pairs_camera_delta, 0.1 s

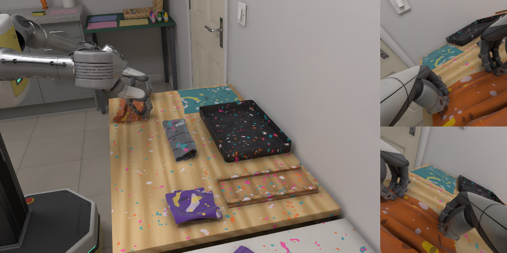R -203 -55 1352, 8 78 63, 99 -14 5, 3, tips 18 45 132, 24 63 134, 7 65 134, -11 63 131. L -217 -127 1482, 12 93 35, -99 15 -6, 2, tips 18 -45 131, 24 -62 134, 7 -66 134, -11 -63 131. Base. Camera 1427, -4 -87 -49

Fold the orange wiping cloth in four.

R: position x=-3 y=+4 z=+2 rotation rx=+0.1 ry=-0.2 rz=+0.4 grip=-2 thumb thumb_x=-1 thumb_y=+2 thumb_z=-1 index index_x=+0 index_y=-2 index_z=-1 middle middle_x=+0 middle_y=-2 middle_z=+0 ring ring_x=+0 ring_y=-1 ring_z=+0 | L: position x=-3 y=+3 z=+1 rotation rx=+0.0 ry=+0.0 rz=+0.0 grip=-2 thumb thumb_x=-1 thumb_y=-2 thumb_z=+0 index index_x=+0 index_y=+1 index_z=+0 middle middle_x=+0 middle_y=+2 middle_z=+1 ring ring_x=+0 ring_y=+1 ring_z=+0 | base forward=+0 left=+0 turn_left=+0.0
